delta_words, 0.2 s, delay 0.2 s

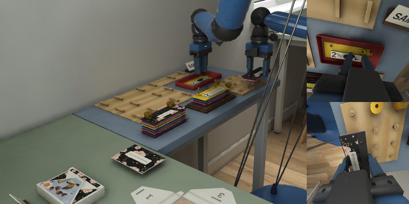R 396 452 1353, 0 100 0, -72 0 69, 57. L 180 458 1454, 0 100 -1, 71 0 71, 32. Base. Camera 504, -2 38 93, 100 6 0

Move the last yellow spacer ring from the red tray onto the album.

R right 0 close 4 L right 3 down 8 away 18 tipaway 0 B500500500
